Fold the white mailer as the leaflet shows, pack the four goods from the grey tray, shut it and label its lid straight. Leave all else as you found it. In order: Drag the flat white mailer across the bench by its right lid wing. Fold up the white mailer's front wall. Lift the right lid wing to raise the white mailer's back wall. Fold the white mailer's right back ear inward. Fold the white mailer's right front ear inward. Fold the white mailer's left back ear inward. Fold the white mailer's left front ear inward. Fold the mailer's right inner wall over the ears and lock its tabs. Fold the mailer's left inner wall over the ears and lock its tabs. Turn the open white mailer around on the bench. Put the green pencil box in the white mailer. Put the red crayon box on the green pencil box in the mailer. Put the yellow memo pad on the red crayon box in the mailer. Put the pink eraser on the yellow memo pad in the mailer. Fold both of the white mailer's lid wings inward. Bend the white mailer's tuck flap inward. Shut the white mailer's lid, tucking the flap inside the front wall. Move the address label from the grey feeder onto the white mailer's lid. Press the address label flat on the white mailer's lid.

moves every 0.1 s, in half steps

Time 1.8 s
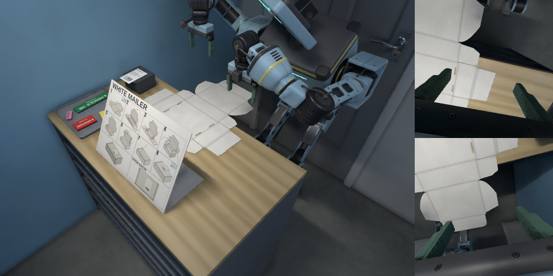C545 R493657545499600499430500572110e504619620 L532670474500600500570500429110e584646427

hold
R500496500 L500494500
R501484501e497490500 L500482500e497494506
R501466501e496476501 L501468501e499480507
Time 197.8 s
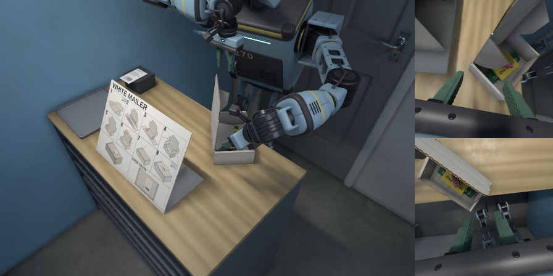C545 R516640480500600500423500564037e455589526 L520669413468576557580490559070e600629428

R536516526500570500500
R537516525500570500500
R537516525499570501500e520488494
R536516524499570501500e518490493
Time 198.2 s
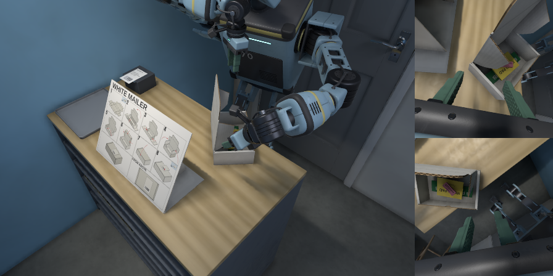C545 R524644485499600500466500594037e459585526 L520669413468576557580490559070e600629428

R534516522499566499500e521482498
R521508512499540499500
R507504504500514500500
hold
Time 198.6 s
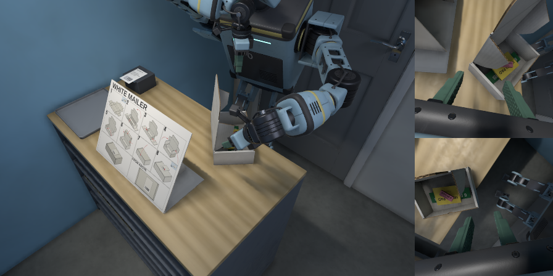C545 R529646488500600500497500600037e463582526 L520669413468576556580490559070e600629428

hold
hold
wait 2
L501500501
hold
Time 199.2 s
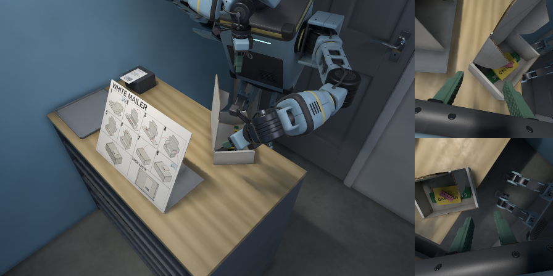C545 R529646488500600500497500600037e463582526 L520669414468576556580490559070e600629428

hold
hold
R513538484499500507500
R525578469499500516500
R531594466500500517500
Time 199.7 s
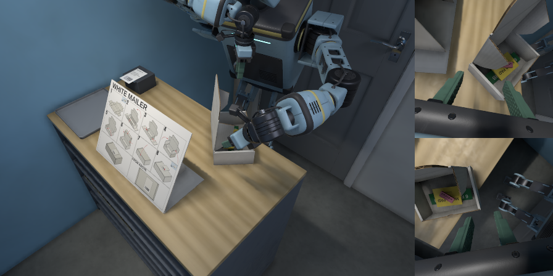C545 R531654485494600500497500600037e468584520 L520669414468576556580490559070e600629428

R524594470500500514500
R511594480499500510500e543532458
R501596490e529534467
R497596497
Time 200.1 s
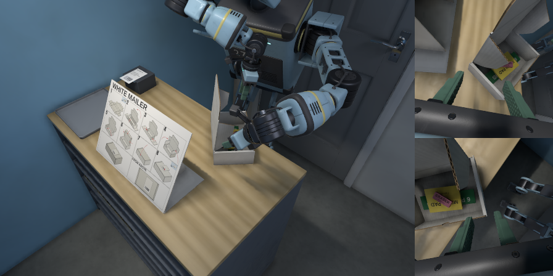C545 R535673480486599500497500600037e478592510 L520669414468576556580490559070e601629428

R494592500500500500497
R492584500
R492572500499500499497
R493564502e505528486
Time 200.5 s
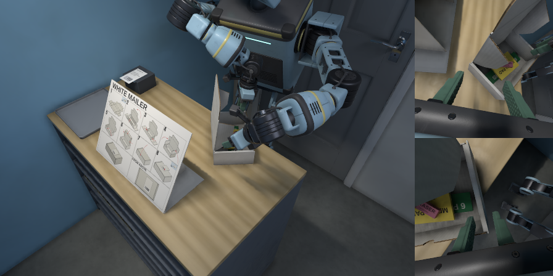C545 R533694480486599500497500600032e479602505 L520669414468576556580490559070e601629428

R493556502
R496534499
hold
R500500500
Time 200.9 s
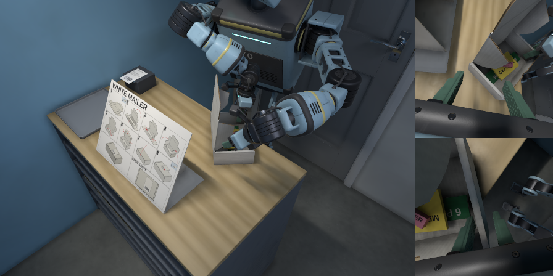C545 R532703480486599500497500600032e480605503 L520669414468576556580490559070e601629428

R500500500500500500490
R500500500
hold
hold
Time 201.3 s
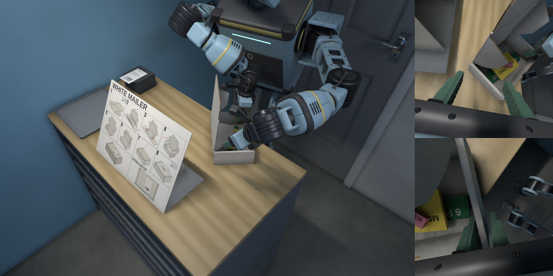C545 R532703480486599500497500600022e480605503 L520669414468576556580490559070e601629428

R500500500500500500489
hold
R500500500500500500489
hold
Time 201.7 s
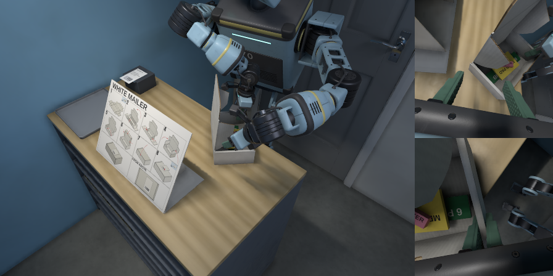C545 R532703480486599500497500600009e480605503 L520669414468576556580490559070e601629428

hold
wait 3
R485496507500488500500
R468494513500478500500
R461496512501474501500
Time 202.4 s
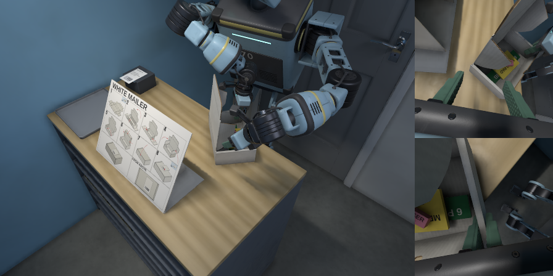C545 R529702481486599498489500599009e477604504 L521669414468576556580490559070e601629428

R461498509501474501500
R461498509500474500500
R461498509500476500500
R462500508501476501500
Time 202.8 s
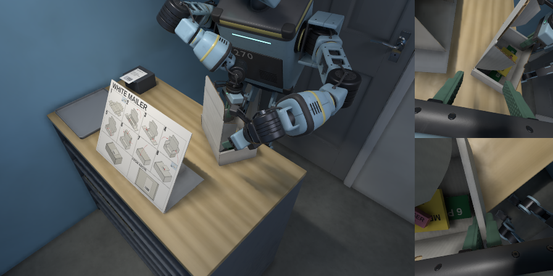C545 R520702483487599496470500595009e469603508 L520669414468576556580490559070e601629428

R463500506501476501500e473490519
R462500505501474499500e469488523
R462500505500474500500e466494523
R458500503501474501500e466498523
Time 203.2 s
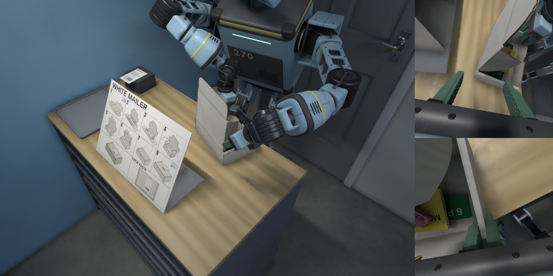C545 R511702484488599493451500587009e462601513 L520669414468576556580490559070e601629428

R462504502503474500500
R477502500501484499500
R493502502
hold
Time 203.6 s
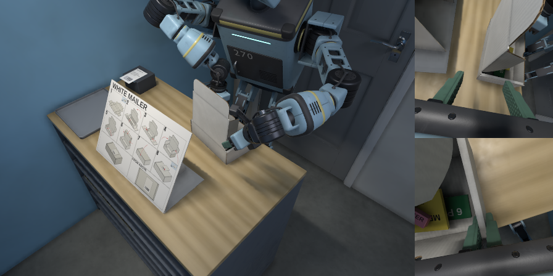C545 R506702484489599491441500581009e457602516 L520669414468576556580490559070e601629428

R500500500501500501500
L500500503499500501500
L500504514494500509500
L502508527492502517500
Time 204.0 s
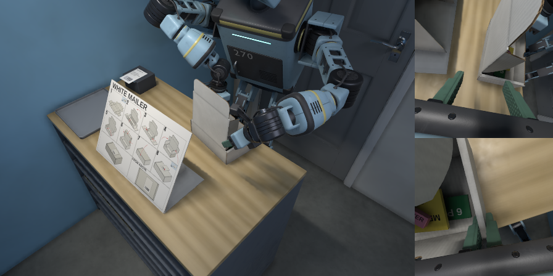C545 R506702484488599492441500581009e457602516 L520669414467576556580491559070e603629428

L505510532489502523500
R501500501 L500510534490500521500
L486510540497500517500
L469510546506500508492
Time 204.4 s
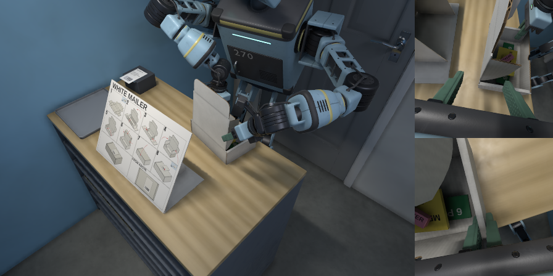C545 R506702484488599492441500581009e458602516 L520672423455573551581509559070e614633427

R500500500501498499500 L462506544511500506500
L461502537517502505477e475512500
L464502523521502504500
L466498509521500501481
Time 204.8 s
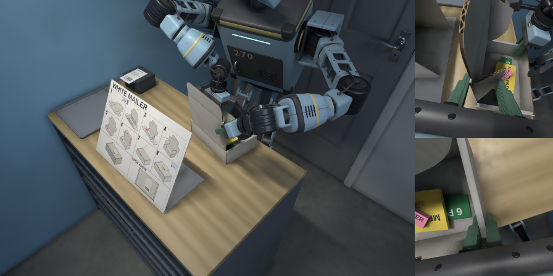C545 R506702484489599492441500581009e457602516 L511672431453565559581505559044e609636427

L479498502515500496500
L492500500510500493484
L497500500507500493500
R500500500500500500514 L499500499504500493492
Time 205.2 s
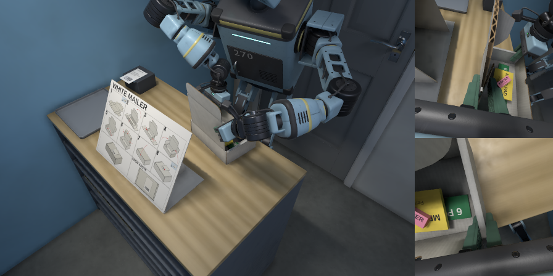C545 R506702484489599492441500581009e457602516 L509672431455561565581496559015e603637428

R500500500500500500506 L499500499504500493492
R499500501500498500515 L499500499506500491500
hold
R500500500
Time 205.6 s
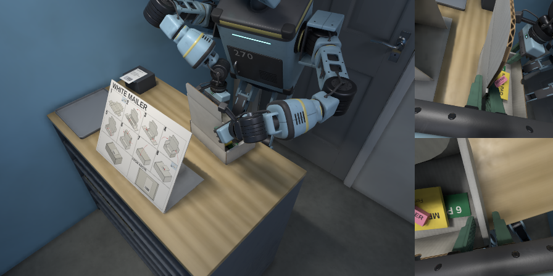C545 R506702484489599492441500580031e457602517 L508672431459561568581490558008e600636428

hold
R500494500
R500458500
R500420497500498500500
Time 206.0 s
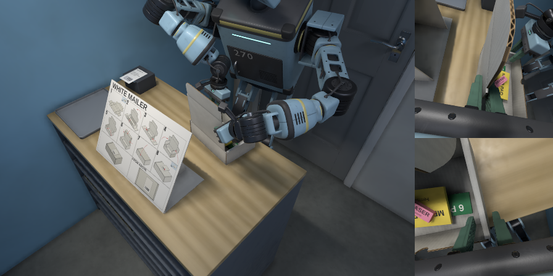C545 R506699484489599492440500580031e456600518 L508672431459561567581490558008e600636428

R498406493500484500500e488450541
R498410487501468499500e485458541
R498414482501454496500e479472541
R498416476500442494503
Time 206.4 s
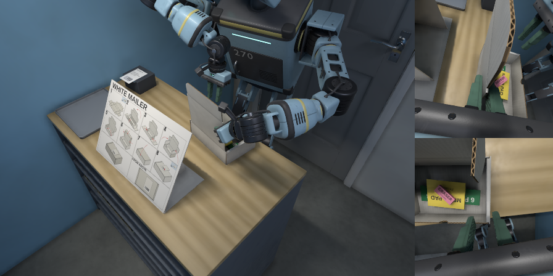C545 R506676481494599489421502561032e453591527 L508672431459561567581490558008e600636428

R497416475500438494500 L500502500
R497416475501436496500 L500506500
R497416472501436496500 L500508500
R495420468501436496500e490502510 L500510500
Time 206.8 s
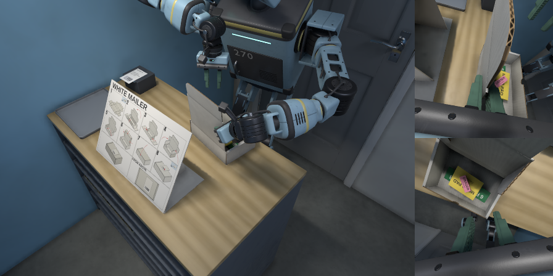C545 R505659476502599487403505522034e447591533 L508672431459561568581490558008e600637428

R491428455500438494500e499506496
R486434439499440496504e507512482
R482442421500442497500e518518464
R478450408501442496500e530522449
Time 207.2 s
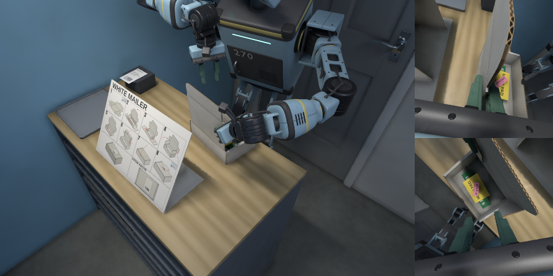C545 R501642461512599491404508472038e449593530 L508672431459561568581490558008e600637428

R476456404500448497500e539522446
R475464406500454497507e552520441
R471478410499464499500e557520441 L501510501
R465494413497478500500e559522445
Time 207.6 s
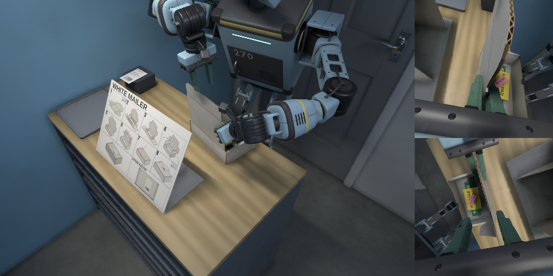C545 R496636444517598495417511445045e460598517 L508672431458561568581490558008e600637428

R461510420499490501506e562526448
R464520428e564528451
R474538444499500501500e552532458
R490560468e515532479
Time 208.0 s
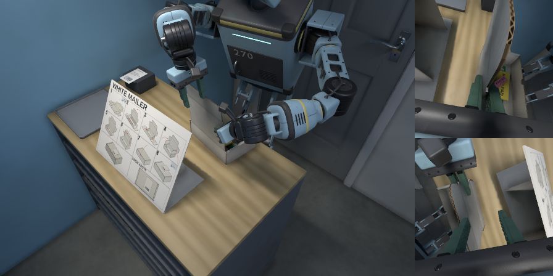C545 R488642428517598496420511441051e473604506 L508672431458561568581490558008e600637428

R500564486
R501534496
hold
hold
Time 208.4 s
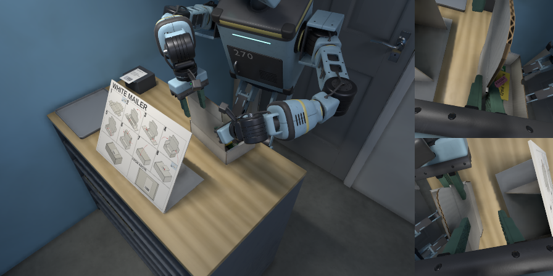C545 R488648428517598495420510442051e471608505 L508672431458561568581490558008e600637428

hold
R503502503500500500515
R509502506
R521502515
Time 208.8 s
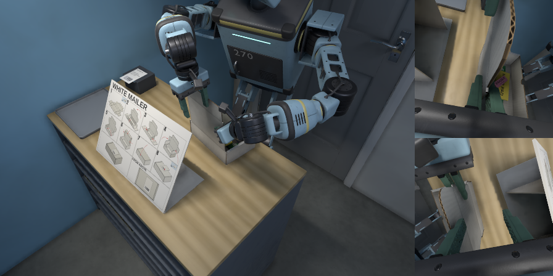C545 R489649428516599495419510442066e470608506 L508672431458561568581490558008e600637428

R534502525
R534506528
R531512525 L497508497499498499500
R519514515 L496508496499498499495
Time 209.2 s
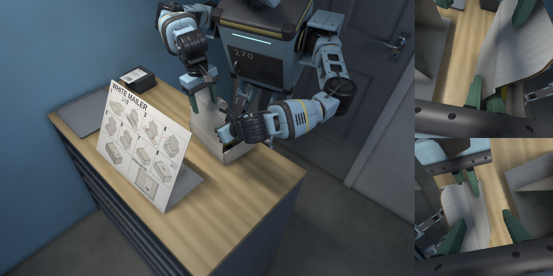C545 R497649434516598494419510442065e465606509 L509673431459561568581490558011e600637428

L496506496499498499495
L496506496500496497495
L497506497500496497495
hold
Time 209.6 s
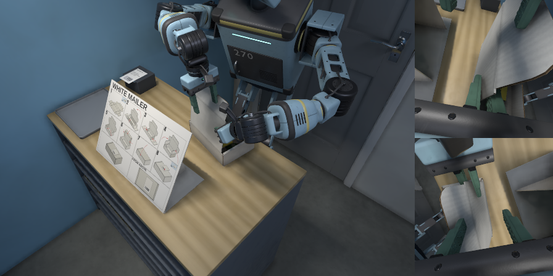C545 R497649434517598494419510442065e465607509 L509673431459561568581491558011e601637428

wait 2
L497510497
L497514497
R504514504
R510520507
R513526510 L497514497501498496500
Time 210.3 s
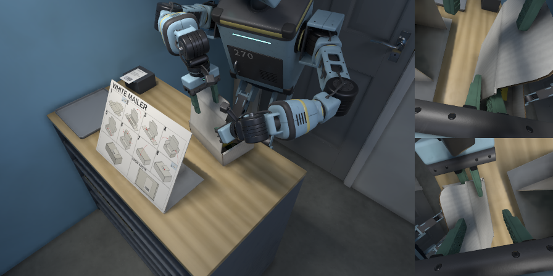C545 R498650435517598494419511442065e464607509 L509673431458561567581492558011e601637428

R510530510e493500504
R506526506e496498504
Re497502503
hold
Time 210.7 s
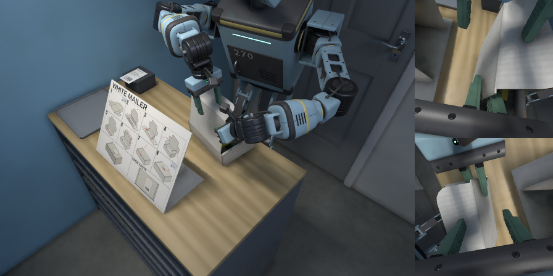C545 R500653436518598495419511442066e463607510 L509673431458561567581492558011e601637428

R496510499
hold
R499518501
R506530506
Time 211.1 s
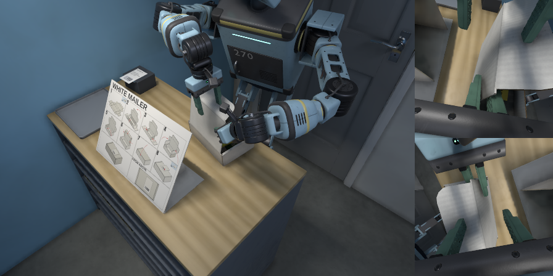C545 R501653436518598495419511442066e463607510 L508673431458561567581492559011e601637428

R509540508
R506544506
R501536504
R500524503
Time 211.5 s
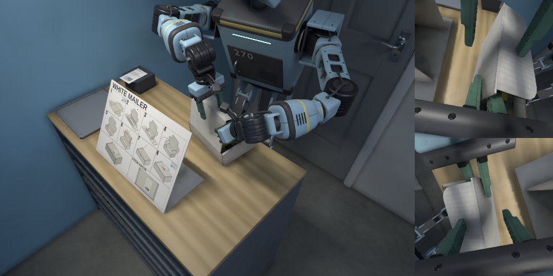C545 R502659437517598494419511442065e462610510 L509673431458561567581492558011e601637428

hold
hold
R497494500503498503507
R493464502504498504500
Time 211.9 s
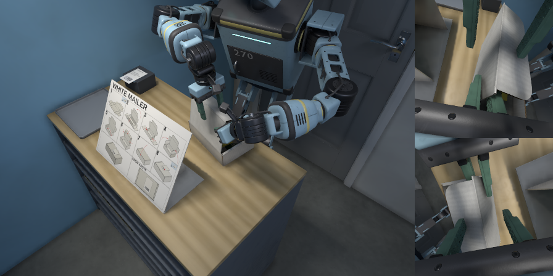C545 R503660438517598495419511442066e462609510 L509673431458561567581491558011e601637428

R493460510504500510523
R499486521504502515500
R505510530504502518518e504476507
R505514532503500520500
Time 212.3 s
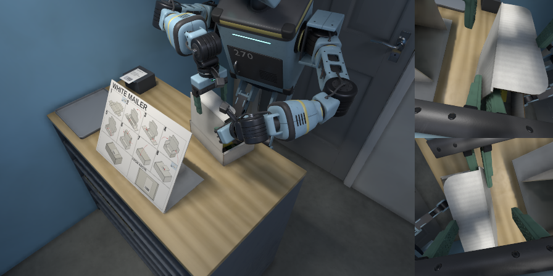C545 R502655442507600499418505442102e464604511 L508673431458560568581491558009e601637428

R503524525503500514500
R502542513502500507500
R509542508 L501512499
R523524514 L501504499
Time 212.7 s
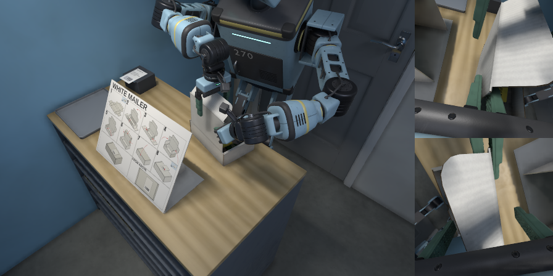C545 R504662447500600500418500442104e463605511 L508673431458560568581491558009e600637428

R524508515 L501502499
hold
hold
L500500500
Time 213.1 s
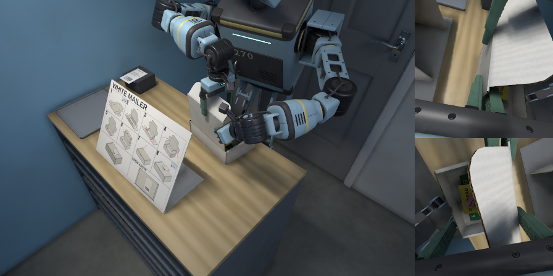C545 R507663448500600500418500442104e463605511 L508673431459561567580490559007e600637428

hold
hold
L506500506500500500513
L510500510500500500534
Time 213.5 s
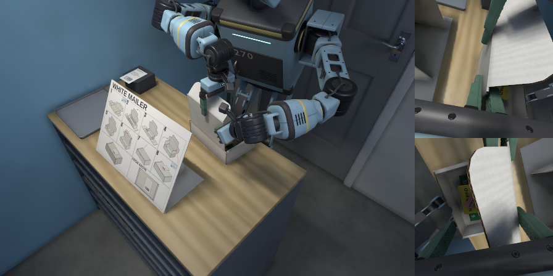C545 R507663448500600500418500442104e463605511 L509673431459561567580490559008e601637428

L513498510
L513498510500500500533
L511498508
L511500508500500500529
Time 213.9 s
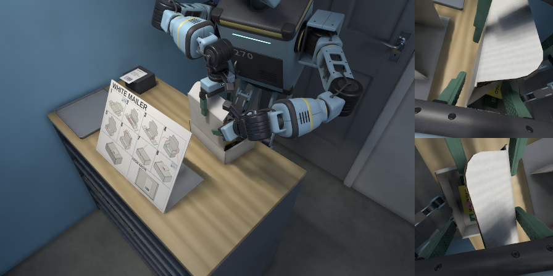C545 R507663448500600500418500442104e463605511 L511672433459561567580490559062e605637428

L513500510
L516494504
L527472476
L539454446499500499504
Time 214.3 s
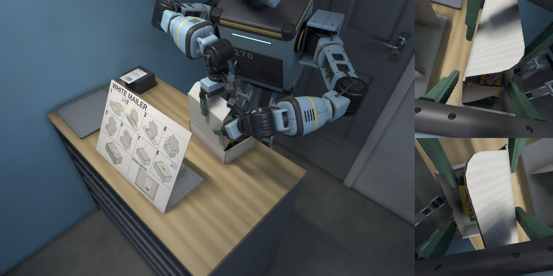C545 R507663448500600500418500442104e463605511 L515671434459561567580490559084e609636427

L552470447493500499500
L562504462486500497509e545482499
R501500501 L573546482477500495500
L576578502470500493500
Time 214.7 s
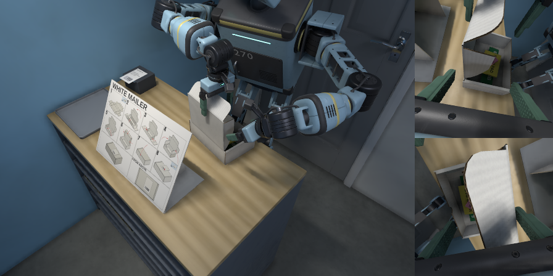C545 R507663448500600500418500442104e463605511 L527668424459567562580493560097e619632428

L553590518476500493503
L522586529484502496500
L493580535
L478568534497500500500e490520499
